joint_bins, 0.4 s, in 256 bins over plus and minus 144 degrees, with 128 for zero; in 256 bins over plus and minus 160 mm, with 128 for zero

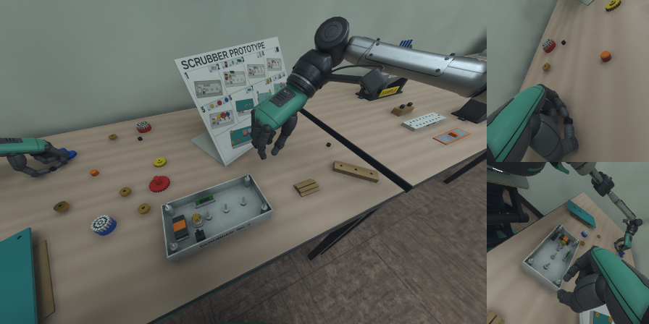R joints 120 39 -92 88 136 -81 -72, 514 -59 123, -3 6 -100, -50 87 7, 6, tips 15 31 125, 15 62 125, 7 43 74, -10 40 66, -21 39 59. L joints 81 73 -57 51 115 -71 -67, 574 578 -5, 0 0 -100, -80 60 0, 4, tips 17 -32 106, 18 -58 107, 6 -44 68, -10 -42 60, -22 -41 54. Torso joints 92. Base. Head 0 26. Camera 243 0 372, 70 0 -72, 0 -100 0

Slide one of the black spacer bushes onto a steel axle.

128 128 128 128 128 128 128 18 128 128 128 128 128 128 128 128 128 128 128 128 128 128 128 133 129 125 130 128 126 130 7 128 127 128 128 128 128 128 128 128 128 128 128 128 128 128 127 128 128 128 128 128
